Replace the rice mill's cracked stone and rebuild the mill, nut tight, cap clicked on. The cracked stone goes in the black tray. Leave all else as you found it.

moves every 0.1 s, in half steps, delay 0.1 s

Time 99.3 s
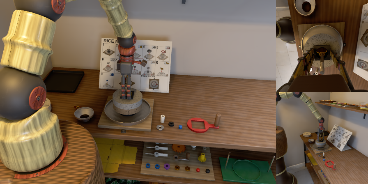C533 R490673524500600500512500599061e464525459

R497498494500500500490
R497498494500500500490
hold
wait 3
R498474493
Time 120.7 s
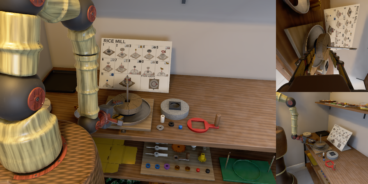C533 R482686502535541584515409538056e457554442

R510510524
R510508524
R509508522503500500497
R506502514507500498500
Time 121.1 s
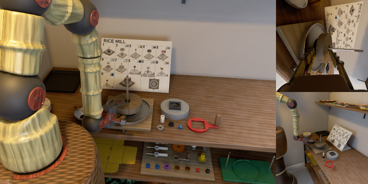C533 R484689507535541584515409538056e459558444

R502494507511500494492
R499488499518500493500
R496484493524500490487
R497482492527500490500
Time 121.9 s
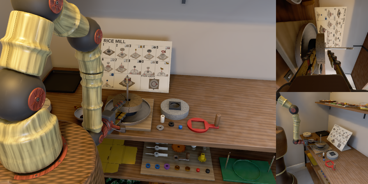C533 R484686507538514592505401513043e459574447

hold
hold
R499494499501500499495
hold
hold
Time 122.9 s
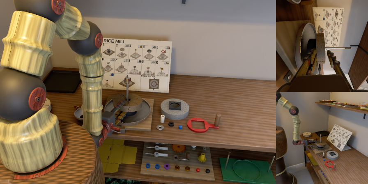C533 R484686507538511592504401510039e459574447

R505494513
R507494518
R508494521501500499460
R507494518
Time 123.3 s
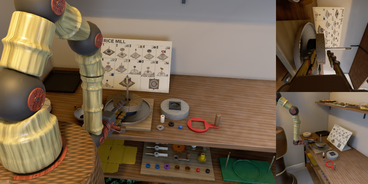C533 R485686509538512592504401511039e460574447

R504492510503500500500
hold
hold
hold
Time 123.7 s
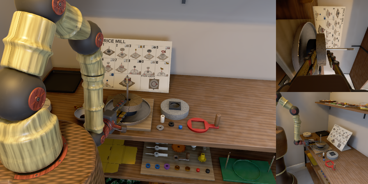C533 R485687510538513592505401512031e460574447

hold
hold
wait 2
R500486500510500496500
R499488499515500493500
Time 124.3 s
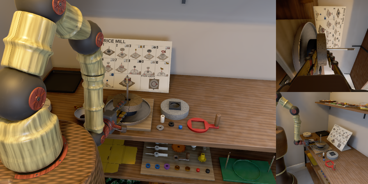C533 R485687510538513592505401512031e460575447

R500490497518500493500
R498492496518502493500
R497494494517502494500
R497492494515500493500
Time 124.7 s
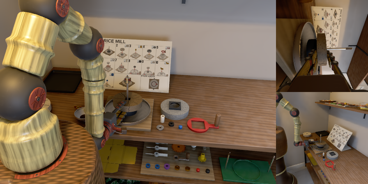C533 R485688510538504592502400504031e459581448

R498492496
R498490496508500497500
R498482496
R497472497
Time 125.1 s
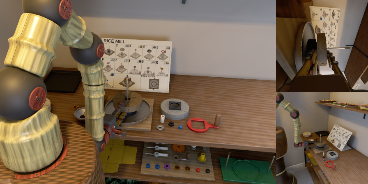C533 R485688510538501593500400501031e460583447

R498464496
R498460496
R500444500
R500422503
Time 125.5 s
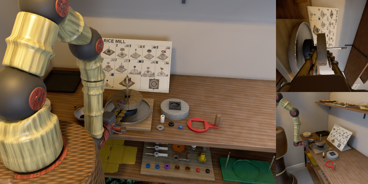C533 R485683509538501592500400501031e460578447

R500406503
R499402501
R500402500
R500402500
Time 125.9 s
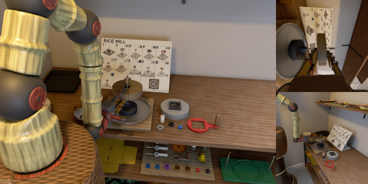C533 R485665509538502592501400501031e458557443

R500402500
R496406504
R472422518510494496500
R443442534508488497500
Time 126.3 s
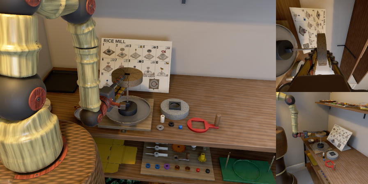C533 R485647510538501592500400501031e455541438

R416468547508482497500
R406478554508480497500
R402490553508478497500
R405490553507480498500
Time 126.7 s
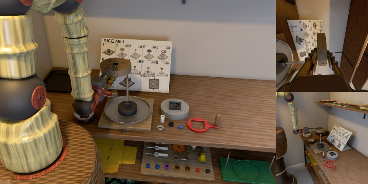C533 R467643520526501596500400501031e445539441

R406490554508480500500
R406488560508480500500
R409490563508482497500
R412488565507484498500
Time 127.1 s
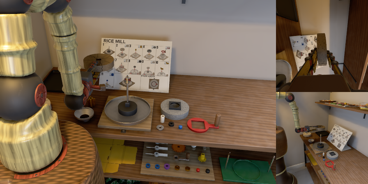C533 R448643532513500599500400500031e436540445

R414488567508484500500
R417488570508484500500
R419490572507486498500
R422490575506488500500
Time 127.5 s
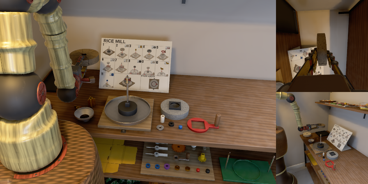C533 R430643547502500600500400500031e428543450

R424492574507488501500
R424498574507488501500
R427504574507488501500
R427510574506488500500
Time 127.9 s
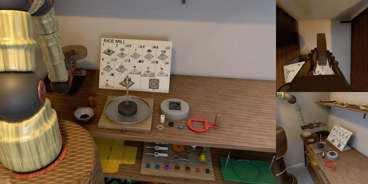C533 R413645564494501600500400501031e421548455

R431522569506488500500
R435530565503490500500
R446536556501492501500
R453538546501492501500
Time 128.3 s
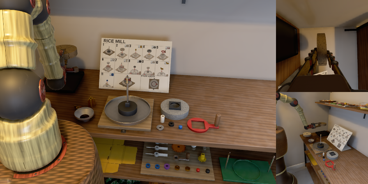C533 R398652579486503599499400503031e416558462

R464544538503494500500
R471552530503496500500
R478558523500496500500
R483564517499496501500
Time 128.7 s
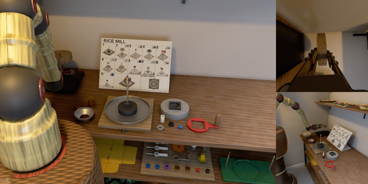C533 R390663586482506598499400506031e413567466

R492568511499498501500
R497566506500500500500
R503552500
R504532498503500500500
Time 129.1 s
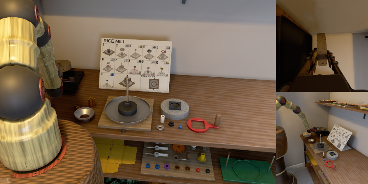C533 R387681589480512597497401512031e412583469

R504508498
R504492498
hold
R504490498509500503500
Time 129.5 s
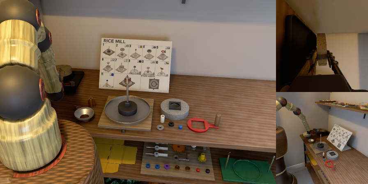C533 R387685589480514597497401513031e412584470

R503490500510500504500
hold
R501490499510500501500
hold
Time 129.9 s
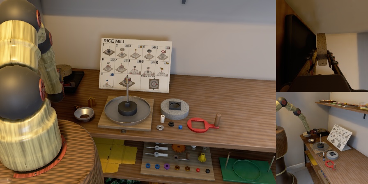C533 R387685589480512597498401512031e412586470

hold
hold
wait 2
R504488498
R504486498
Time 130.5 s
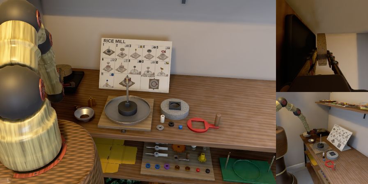C533 R387685589480511597497401511031e412586470

R504486498509500503500
hold
hold
hold
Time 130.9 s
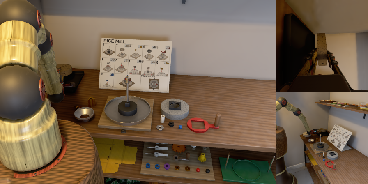C533 R388685589480510597498401510031e412586470

R501502499497500500500
R501516499490500499500
R501520499490500499500
R501516499494500500500
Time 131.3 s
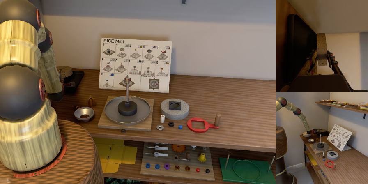C533 R387688590480519596496402518031e412584470

R501514499500500500500
R503514500499500499518
R503508497
hold
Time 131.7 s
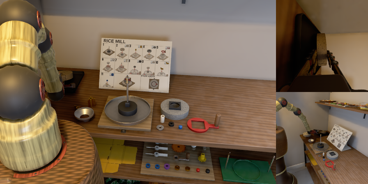C533 R387693590481526595495403525031e412585471

hold
hold
hold
R503494497500500500510
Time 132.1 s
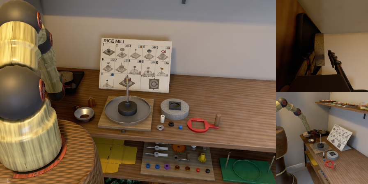C533 R387693590481524595495403523050e412586471

R501496499490500499500
R501496501483500498500
R500496503474500495500
R500496506467500494500
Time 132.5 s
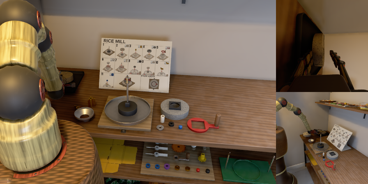C533 R387694591481531593494405530061e411581472

R500492508463500492500
R502494507460500492504
R503494503460500492500
R503494497463502492500
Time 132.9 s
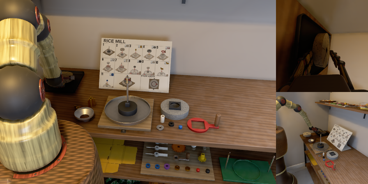C533 R387694592483555582489417554061e411571473

R504494493463502492500
R503494486460500492508
R504490487463498492500
R505490486467500494500
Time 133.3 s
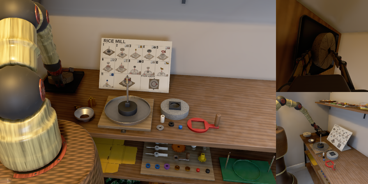C533 R387695591487576564485435574070e411565476

R507486484477500495500
R505474486486500497500
R504460484
R504448487503500500500
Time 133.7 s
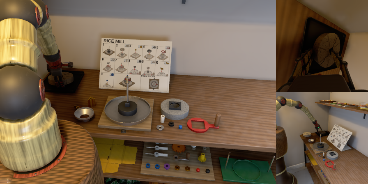C533 R388694589489584552483446583070e410562477

R505446486504500501500
R505462486504500501500
R503464491511500503500
R497466486516500504480
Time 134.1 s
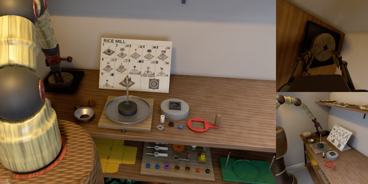C533 R388683587489582556484443581070e411552473

R493466455521500507500
R490466424523500508500
R487478398517502508500
R482488391510500510500
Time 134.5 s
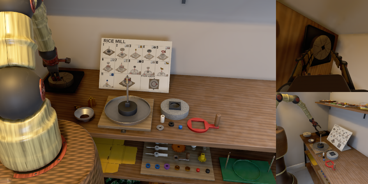C533 R387677579486574566486433573069e411544467

R481498390507498510500
R481500390506498508500
R481500390506498508500
R482500389504498510500
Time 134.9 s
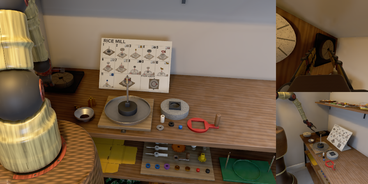C533 R382676553481567571491426567050e408536455

R484500387504498510500
R481498387504498510500
R482498389503496508500
R482498389504496507500
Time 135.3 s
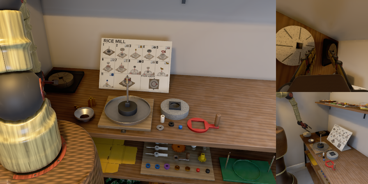C533 R378676530476563573495424564050e405532447

R482498389506500506500
R482500389507502504500
R481502390509506503500
R484506396513510498500
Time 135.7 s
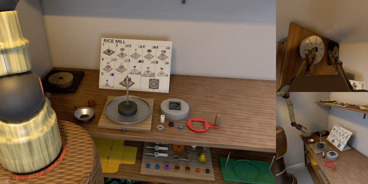C533 R374676507474559576498421561050e398532438

R490510424518516495500
R495514453522518491500
R501512479520516491500
R503506491514512494500
